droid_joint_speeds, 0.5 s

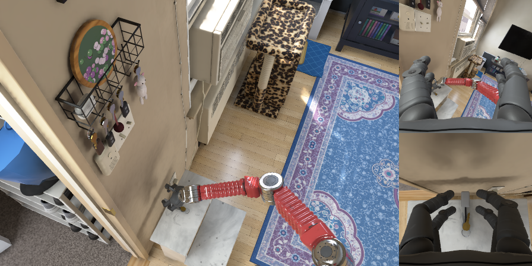R joints 60 43 -69 70 -134 46 -53, 706 -363 592, 54 -2 -84, -3 -100 0, 41, tips 18 -28 147, 18 28 147, -18 28 147, -18 -28 146. L joints 94 25 -32 140 -113 70 -25, 348 -49 1252, 39 -92 -7, -87 -39 29, 126, tips 18 74 147, 18 -74 147, -18 -74 147, -18 74 147. Torso joints 295. Camera 375 86 2138, 19 -47 -86, -92 -38 1

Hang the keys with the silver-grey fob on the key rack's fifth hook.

[-0.03, -0.11, -0.01, -0.21, 0.01, -0.13, -0.07, 0.68, 0.000, 0.000, 0.000, 0.000, 0.000, 0.000, 0.000, 0.000, 0.000, 0.000, 0.000, 0.000, 0.00, 0.00, 0.00, 0.00, 0.00, 0.00, 0.00, 0.00, 0.000, 0.000, 0.000, 0.000, 0.000, 0.000, 0.000, 0.000, 0.000, 0.000, 0.000, 0.000, 0.000]
